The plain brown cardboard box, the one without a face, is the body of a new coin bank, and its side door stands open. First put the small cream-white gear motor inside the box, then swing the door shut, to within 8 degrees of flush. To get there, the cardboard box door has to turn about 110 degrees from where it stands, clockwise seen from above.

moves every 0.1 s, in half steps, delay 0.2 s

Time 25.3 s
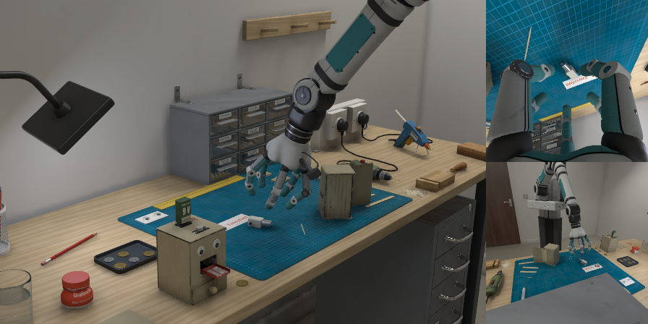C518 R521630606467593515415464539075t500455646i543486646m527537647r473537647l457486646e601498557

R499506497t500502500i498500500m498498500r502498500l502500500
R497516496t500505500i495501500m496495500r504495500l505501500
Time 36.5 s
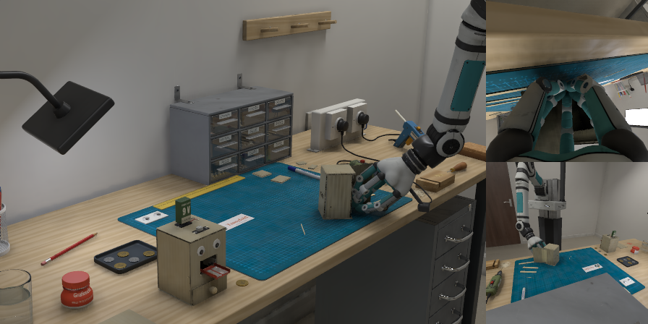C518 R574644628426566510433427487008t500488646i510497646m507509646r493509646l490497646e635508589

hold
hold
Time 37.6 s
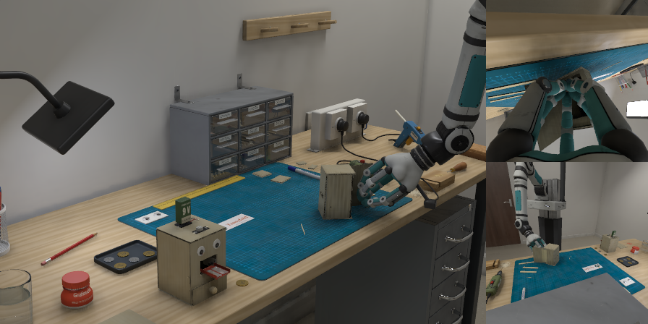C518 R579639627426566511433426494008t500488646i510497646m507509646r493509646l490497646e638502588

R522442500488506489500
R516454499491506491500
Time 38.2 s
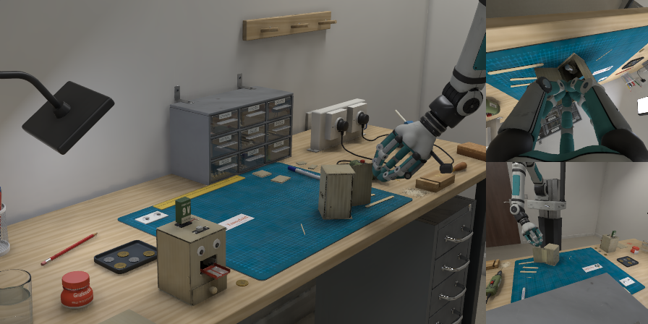C518 R587623627434575507425434507008t500488646i510497646m506509646r493509646l490497646e643485580

hold
R501486503500502500500
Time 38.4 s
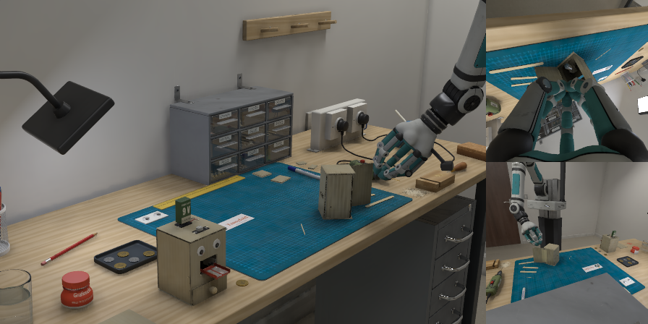C518 R587623627435575507425434508008t500488646i510497646m506509646r493509646l490497646e643485580

R500472509500508500500
R495462520501514498500
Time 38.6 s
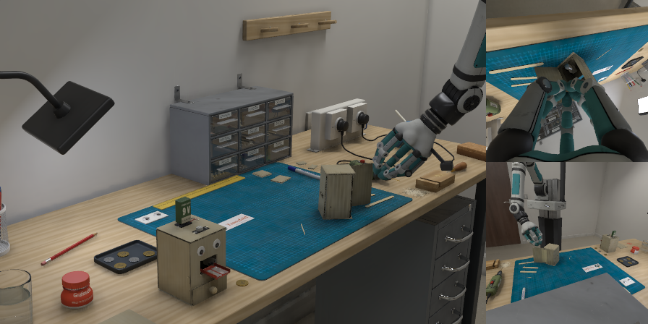C518 R587623627435576506425434508008t500488646i510497646m506509646r493509646l490497646e643485580

R487460534499518497500
R476470553499522497500
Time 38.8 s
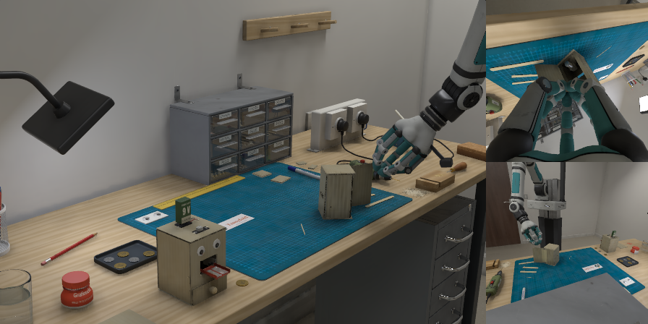C518 R586620629435576509425435511008t500488646i510497646m507509646r493509646l490497646e643482577

R468484569499526497500
R462494575499528497500
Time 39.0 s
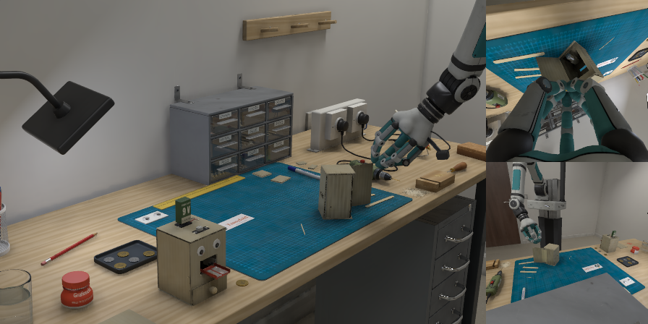C518 R585617632437576512425435515008t500488646i510497646m507509646r493509646l490497646e643481576

R460496579501526498500
R462502575501526498500
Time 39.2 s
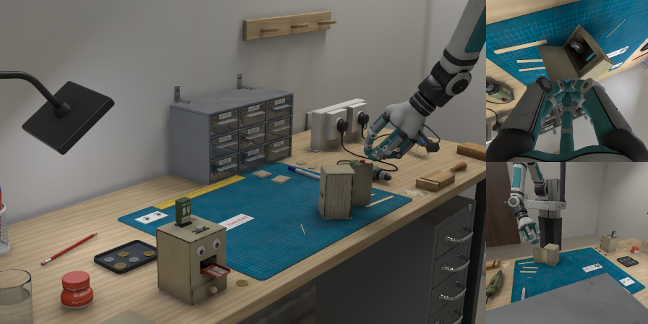C518 R581615642440577519427437524008t500488646i510497646m506509646r493509646l490497646e640483577

R466510568500526496500
R476530548501518498500
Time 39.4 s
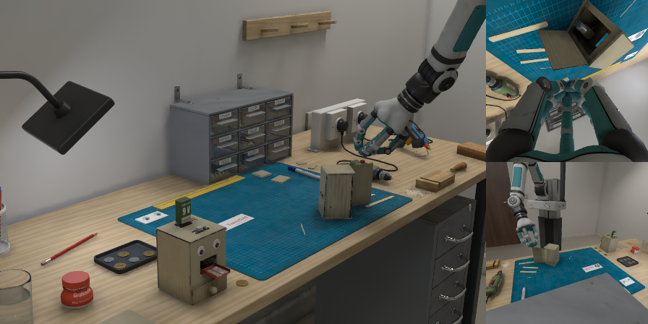C518 R576615651442578524429437531008t500488646i510497646m506509646r493509646l490497646e637487579

R487548527500508500500
R497560510
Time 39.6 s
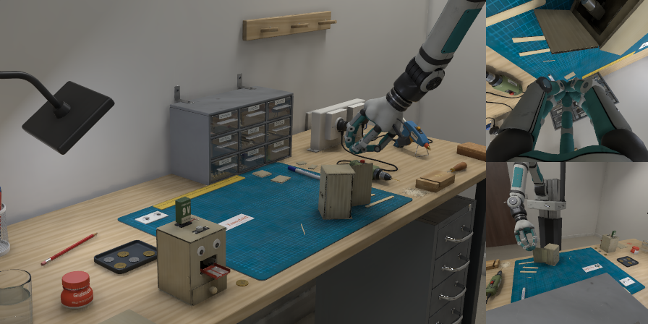C518 R574616657445579528430438537008t500488646i510497646m506509646r493509646l490497646e636489579

R505556498
R519536485502496501500
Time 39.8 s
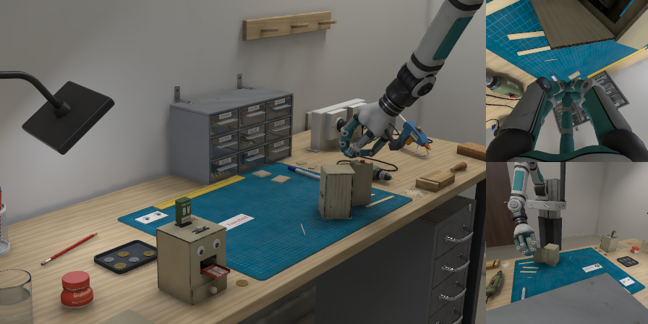C518 R572623661446579530431439539008t500488646i510497646m506509646r493509646l490497646e633497583

R531512478504492502500
R539500472503490504500
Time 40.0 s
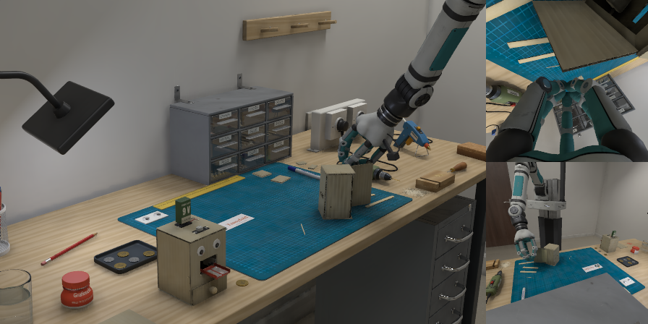C518 R572630660446579530431439539008t500488646i510497646m506509646r493509646l490497646e633499585

R538498470501488503500
R535500466501486503500
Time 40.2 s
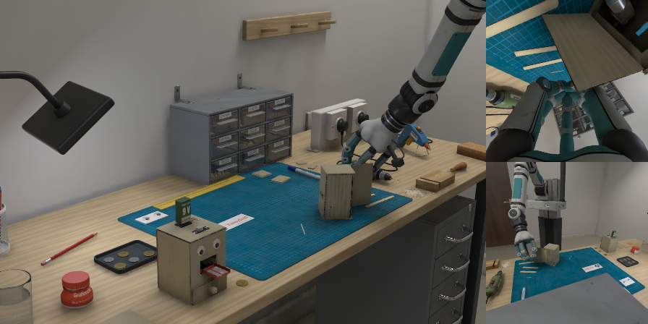C518 R576630657445578529431438536008t500488646i510497646m506509646r493509646l490497646e635498585

R528500463501486503500
R521498459501488503500
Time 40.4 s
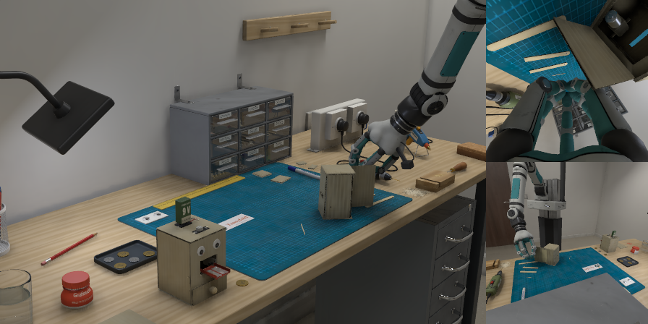C518 R579630654443578526430437532008t500488646i510497646m506509646r493509646l490497646e638496585

R514498455501490503500
R506498452501490503500
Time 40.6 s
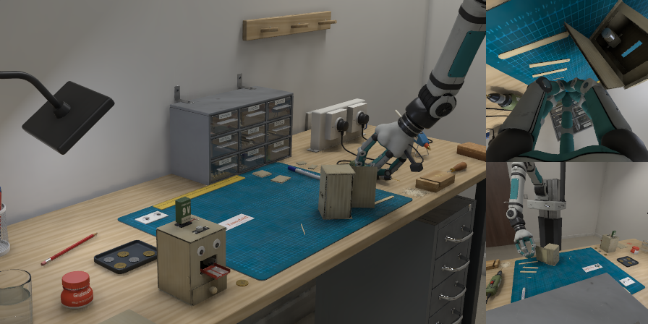C518 R582630650441577524429436529008t500488646i510497646m506509646r493509646l490497646e639495585

R502498452501488503500
R498498454501486503500
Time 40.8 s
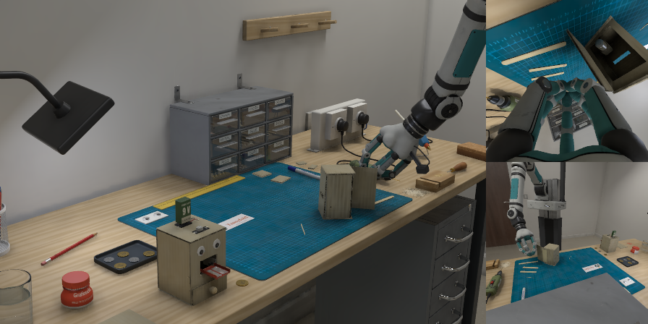C518 R583630645439576522428435526008t500488646i510497646m506509646r493509646l490497646e639493584

R496498455501484503500
R488498456501482503500
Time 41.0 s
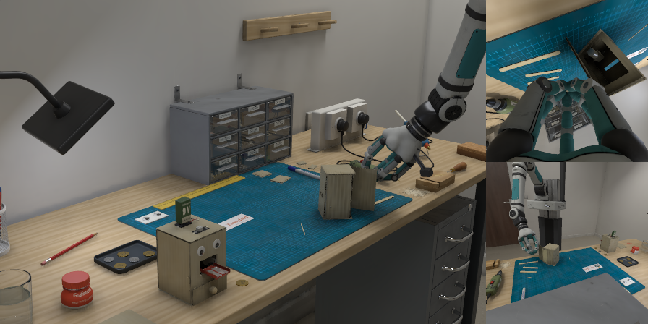C518 R583630641438576520428435523008t500488646i510497646m506509646r493509646l490497646e639493584

R482498460500480504500
R480500465500482504500
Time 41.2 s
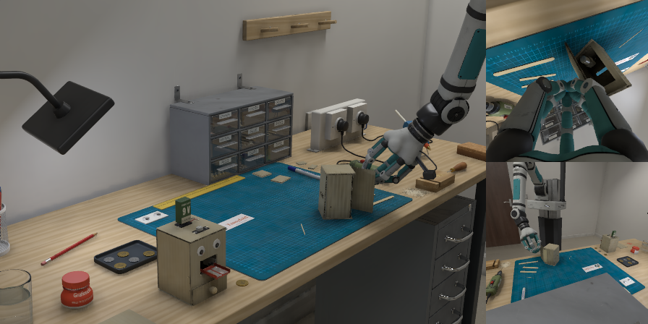C518 R582630635436575516427434517008t500488646i510497646m506509646r493509646l490497646e639492583

R482500473499484502500
R485498481499490502500
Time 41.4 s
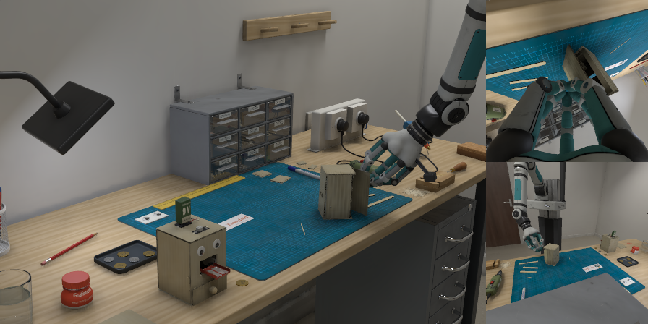C518 R579630631434574511427433512008t500488646i510497646m506509646r493509646l490497646e638492583

R488496489
R491498491499498502500
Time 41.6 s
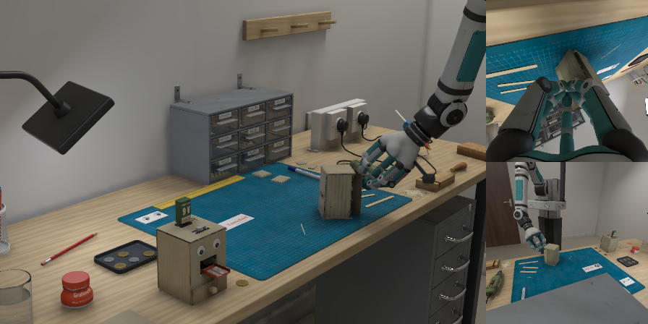C518 R577630629433574508427432508008t500488646i510497646m506509646r493509646l490497646e637493583

R495498493
R497498496
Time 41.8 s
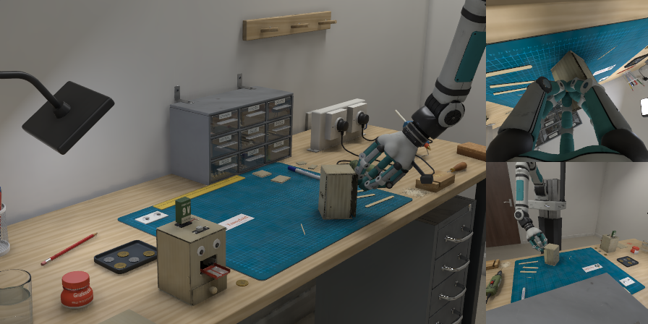C518 R576630628432573507427432508008t500488646i510497646m506509646r493509646l490497646e636493582

hold
hold
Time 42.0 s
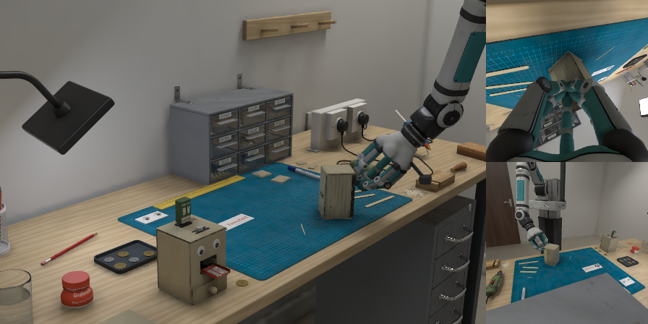C518 R575631627432573506427432508008t500488646i510497646m506509646r493509646l490497646e636493582

hold
R513494500501500498500
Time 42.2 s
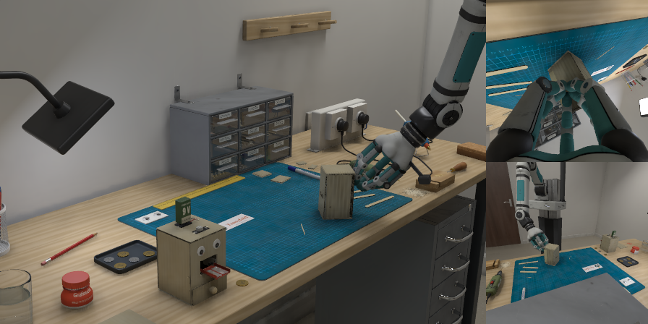C518 R575630627432573506427432508008t500488646i510497646m506509646r493509646l490497646e636493582

R527488500501500494500i498501499m499498499r501498499l503501499
R542482501500500491500t500484506i515495506m509512506r491513506l485495506
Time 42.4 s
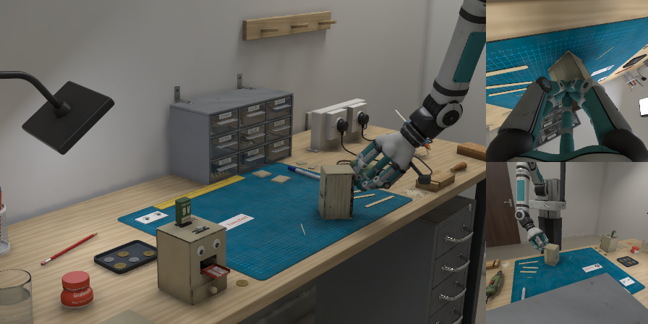C518 R575630627432573507427432508008t500488646i510497646m506509646r493509646l490497646e636493582

R551474501499502488500t500449508i548485509m530541508r470541508l453485508
R557460497498502486500t500436503i565479503m541557502r457559501l435479503
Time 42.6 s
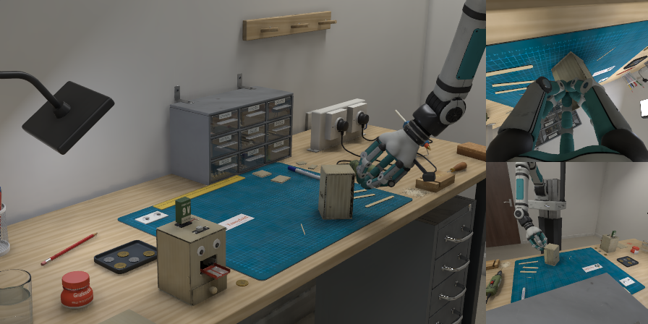C518 R578629628434575507425434507009t500487646i510496646m507510646r493510646l490496646e637491582

R561450495497502483500t500445495i560481495m536550495r464550495l440481495
R557442493498502481500t500467492m522530492r479529492
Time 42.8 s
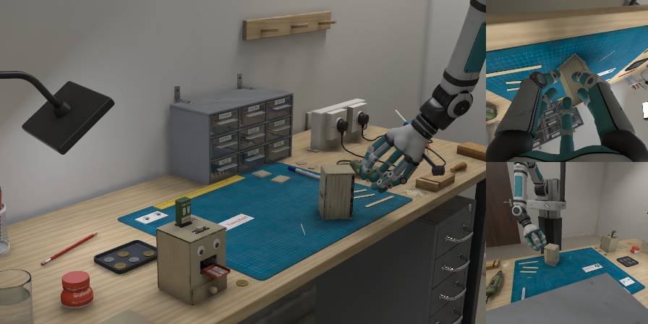C518 R586625628439579507422439509094t500443655i549484655m531543655r468544655l451484655e641485579

R553442493498502481500
R544448493498502486500i506498497l494498497
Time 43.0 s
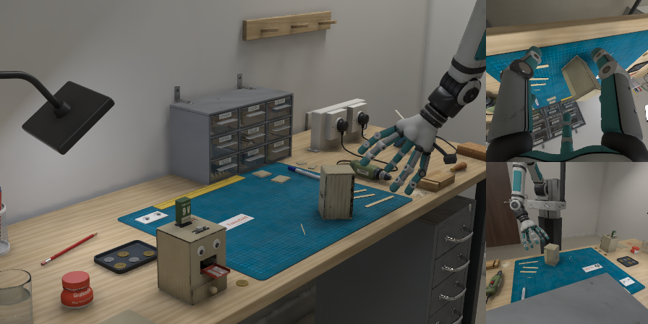C518 R592619627444583507418444510153t500416649i580474649m549568649r450569649l421474650e645479575

R537458494499502488500
R528470494498500490500
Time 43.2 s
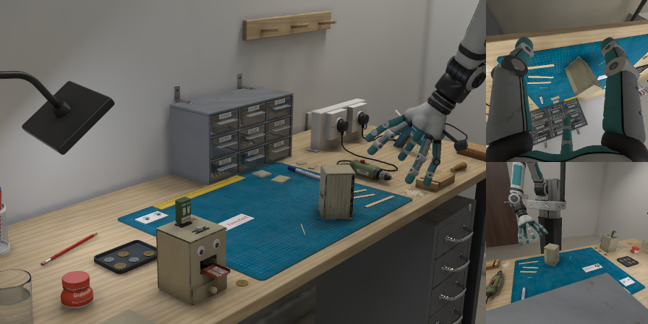C518 R597614626449586507415449511158t500410647i585473647m552572647r447572647l416473647e647474570

R518480496
R510490498499500497500
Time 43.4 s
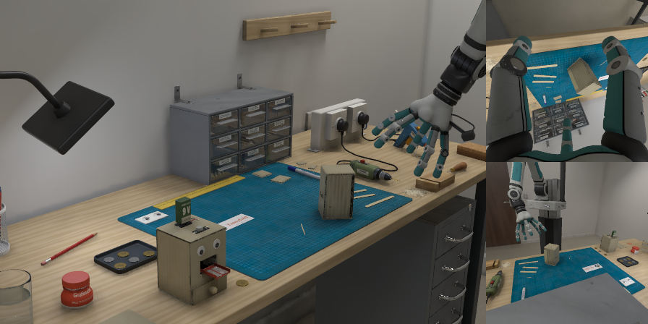C518 R600610626452588507413452511158t500410647i585472647m553573647r447573647l415473647e648471568

hold
hold
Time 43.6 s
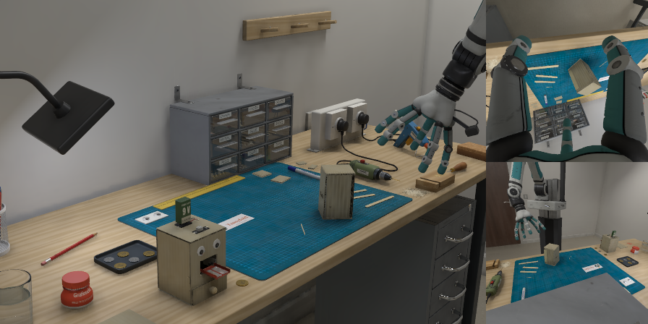C518 R601609626453588506413452512158t500410647i586472647m553573647r447573647l415472647e649470567

hold
hold
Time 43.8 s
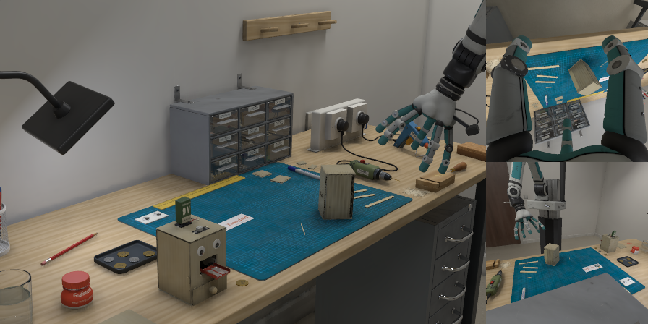C518 R601609626453588506413453512158t500410647i586472647m553573647r447573647l415472647e649470567

hold
hold
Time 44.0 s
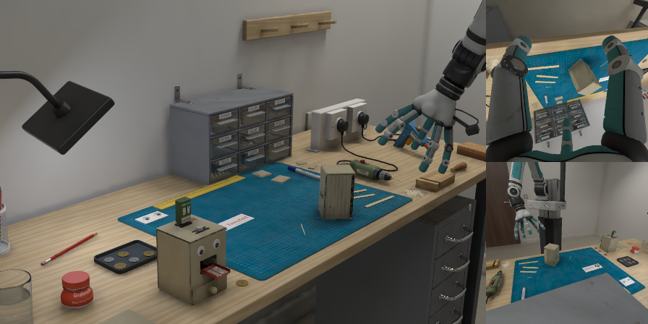C518 R601609626453588506413453512158t500410647i586472647m553573647r447573647l415472647e649470567

hold
hold
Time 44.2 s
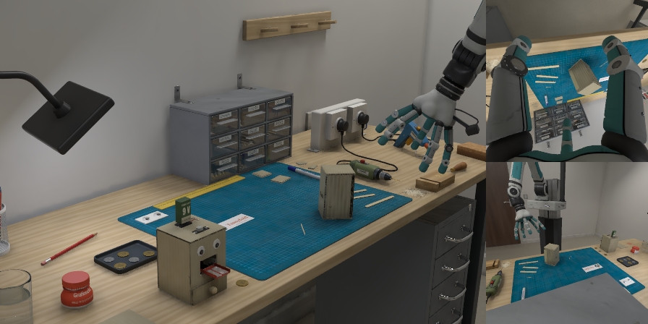C518 R601609626453588506413453512158t500410647i586472647m553573647r447573647l415472647e649470567

hold
hold
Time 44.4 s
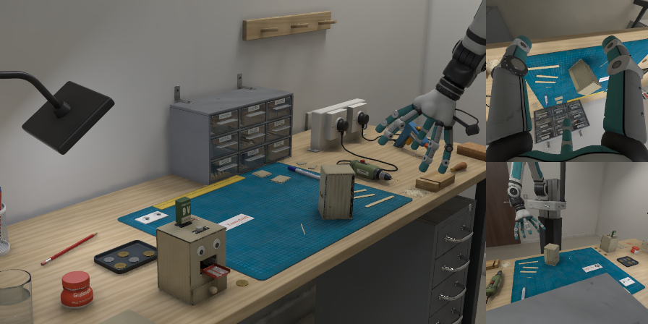C518 R601609626453588506413453512158t500410647i586472647m553573647r447573647l415472647e649470567

done
